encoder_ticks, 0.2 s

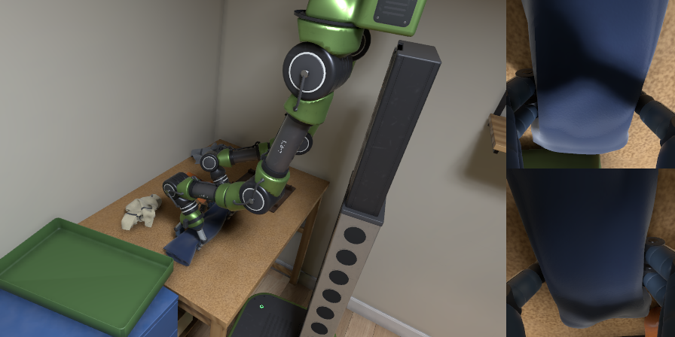R joints -24 8 65 20 -107 32, 389 -48 32, 2 0 -100, 99 -14 2, 54, tips 0 -36 145, 12 35 146, -12 36 147. L joints -11 7 67 2 -112 3, 410 157 32, 2 0 -100, -99 14 -3, 55, tips 0 36 145, 12 -35 147, -12 -36 146. Torso joints 816. Base. Camera -36 956 939, 25 -81 -52, -92 -37 13
1778,2141,2789,2276,833,2408,54,0,-36,145,12,35,146,-12,36,147,1927,2123,2813,2068,771,2078,55,0,36,145,12,-35,147,-12,-36,146,816,0,0,2048

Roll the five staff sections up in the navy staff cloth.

1766,2111,2832,2283,831,2421,52,0,-35,145,12,34,146,-12,34,147,1926,2088,2862,2068,767,2080,54,0,35,145,12,-34,146,-12,-36,146,816,0,0,2048
